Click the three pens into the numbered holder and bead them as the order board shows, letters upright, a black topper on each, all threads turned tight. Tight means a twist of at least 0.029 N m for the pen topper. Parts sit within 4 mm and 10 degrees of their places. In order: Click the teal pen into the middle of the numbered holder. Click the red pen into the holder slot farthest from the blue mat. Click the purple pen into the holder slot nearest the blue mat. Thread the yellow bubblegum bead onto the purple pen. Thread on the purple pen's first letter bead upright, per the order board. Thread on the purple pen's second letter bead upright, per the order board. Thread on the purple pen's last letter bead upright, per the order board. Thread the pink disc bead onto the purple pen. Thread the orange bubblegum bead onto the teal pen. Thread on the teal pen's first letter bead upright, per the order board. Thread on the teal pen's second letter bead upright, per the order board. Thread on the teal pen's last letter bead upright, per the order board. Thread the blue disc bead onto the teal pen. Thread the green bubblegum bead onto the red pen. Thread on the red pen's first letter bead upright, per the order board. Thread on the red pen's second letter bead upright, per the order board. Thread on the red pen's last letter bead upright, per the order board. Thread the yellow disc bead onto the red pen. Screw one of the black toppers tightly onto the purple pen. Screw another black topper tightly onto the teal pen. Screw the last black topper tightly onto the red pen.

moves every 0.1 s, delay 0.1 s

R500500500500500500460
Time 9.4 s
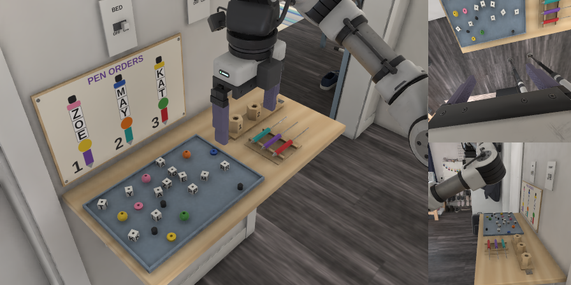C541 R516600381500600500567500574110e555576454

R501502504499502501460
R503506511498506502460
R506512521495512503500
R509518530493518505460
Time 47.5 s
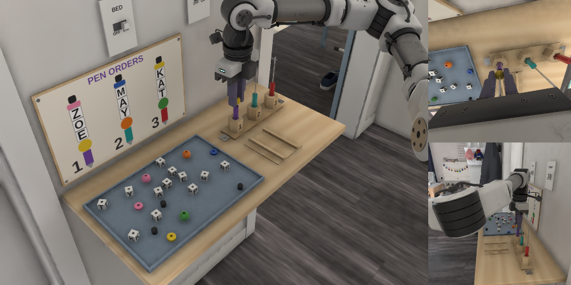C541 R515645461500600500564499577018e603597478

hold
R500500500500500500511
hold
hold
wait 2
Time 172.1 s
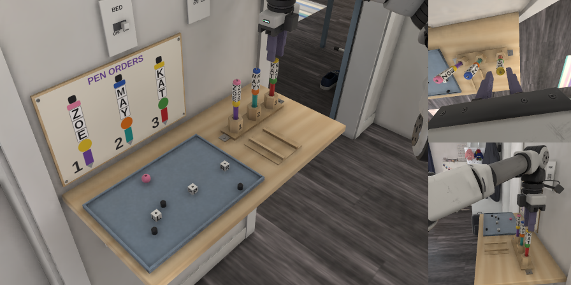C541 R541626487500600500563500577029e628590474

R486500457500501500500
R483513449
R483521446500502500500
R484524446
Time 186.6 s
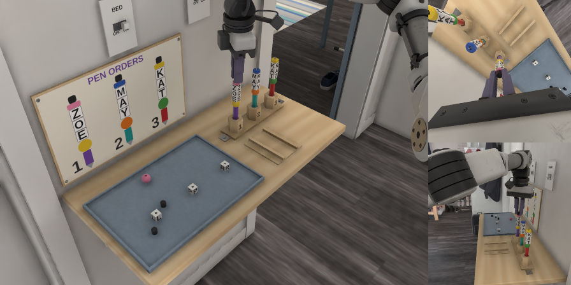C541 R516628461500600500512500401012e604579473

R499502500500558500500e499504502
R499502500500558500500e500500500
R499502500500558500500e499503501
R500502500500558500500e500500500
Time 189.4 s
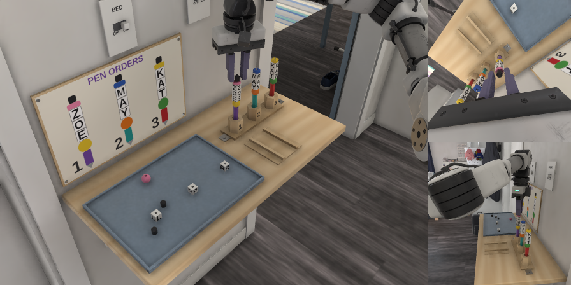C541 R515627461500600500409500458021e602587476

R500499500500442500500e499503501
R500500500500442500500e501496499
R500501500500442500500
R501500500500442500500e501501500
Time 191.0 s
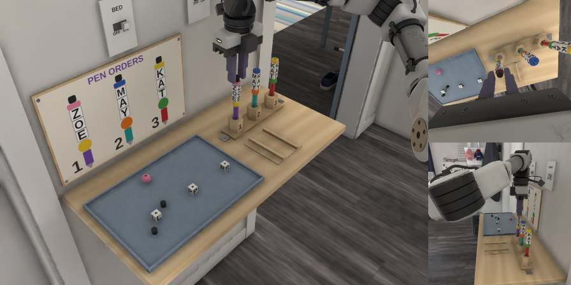C541 R515627461500600501569500572021e602588476

R500500500500466500500
hold
hold
hold
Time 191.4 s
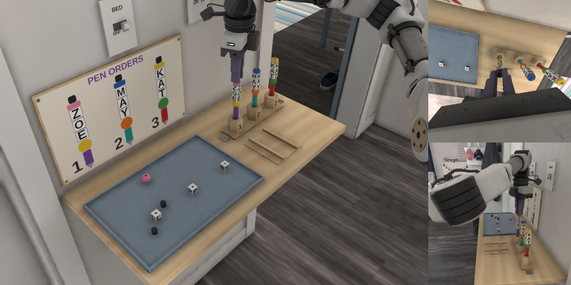C541 R515627461500600500534500594012e602590477

hold
R500500500500504500496
R500501500500524500500
R500502500500546500500
R500502500500556500500
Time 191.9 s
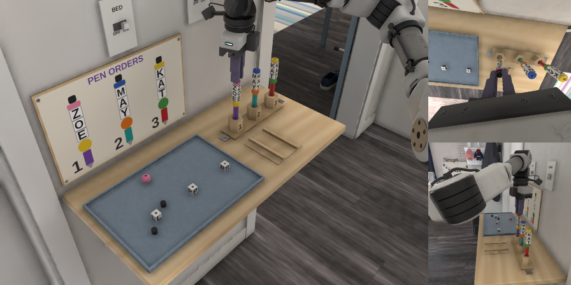C541 R515627461500600501548500588012e602589477

R500502500500558500500
R500502500499558500500
R500502500499558500500
R500502500500558500500e502493497
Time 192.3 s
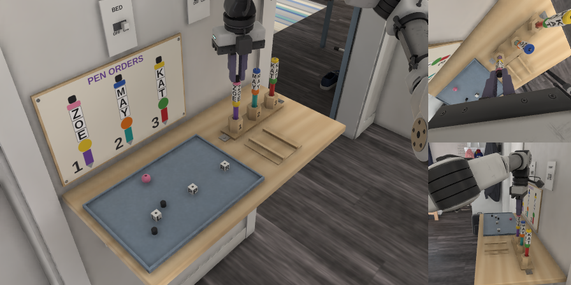C541 R515627461500600501598500521012e604582474

R500502500500558500500
R500502500500558500500e500502501
R500502500500558500500e500502501
R500502500500558500500e499505502
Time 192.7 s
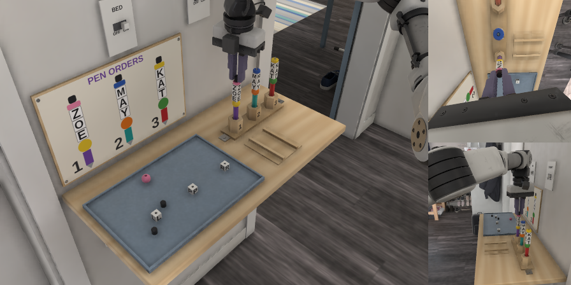C541 R516627461500600501578501438012e604579473

R500502500500558500500
R499502500500558500500e500502501
R500502500500558500500e500501501
R500502500500558500500e500503501
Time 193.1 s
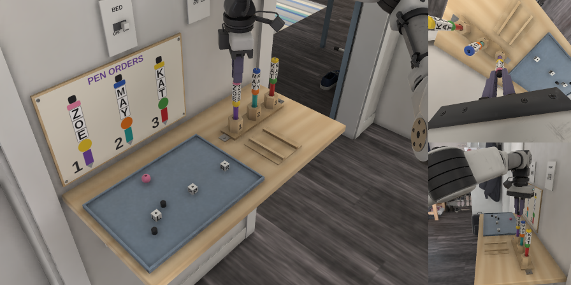C541 R515628461500600501502501400012e604579473

R500502500500558500500e500500500
R499502500500558500500e500503501
R500502500500559500500e500500500
R500502500500559500500e500503501
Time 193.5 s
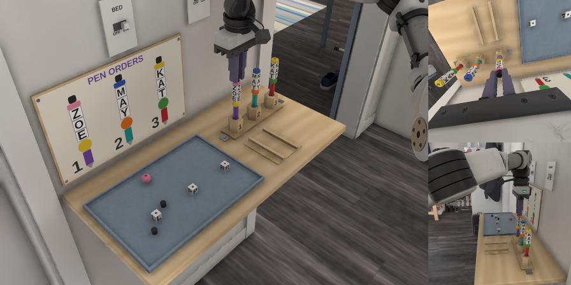C541 R515628461500600501424500435012e604580473

R500502500500558500500e500500500
R499502500500558500500e500499500
R500502500500558500500e500500500
R500502500500558500500
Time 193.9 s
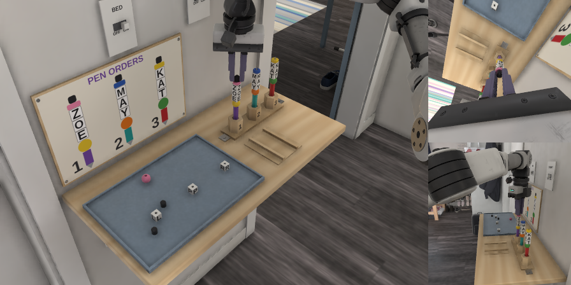C541 R515628461500600501402500517012e604579473

R500502501500554500500e502493497
R500502501500534500500
hold
hold
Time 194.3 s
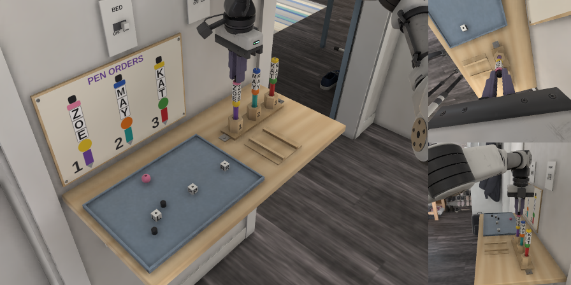C541 R515628461500600501438499578012e604577472

hold
R500502500500500500510
R500502500500500500509
hold
hold
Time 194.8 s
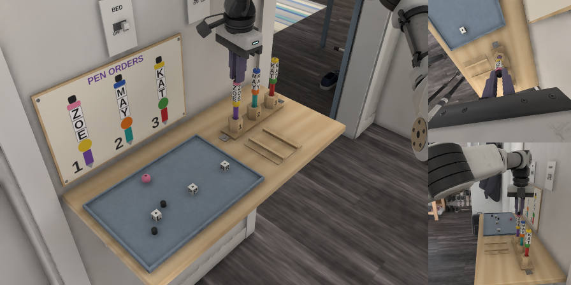C541 R515628461500600501440499580012e605577472

hold
hold
R499499500500486500500
R499499500500463500500
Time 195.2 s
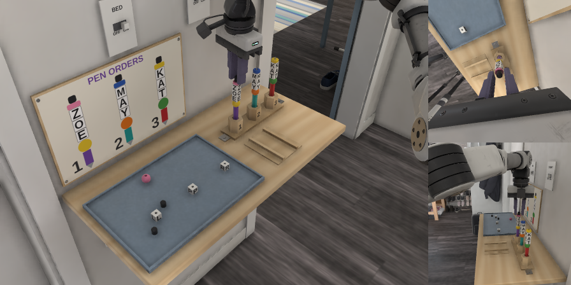C541 R516628461500600501437499578021e605577472

R500499500500447500500e496520508
R500499500500442500500
R500499500500442500500
R500499500500442500500
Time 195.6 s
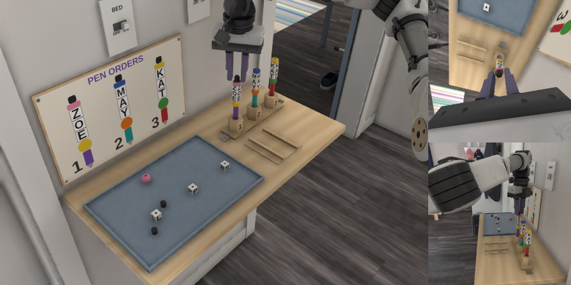C541 R515628461500600500401500511021e603584475

R500499500500442500500e498510503
R500500500500442500500e498501500
R500500500500442500500e500501500
R500500500500442500500e501497499
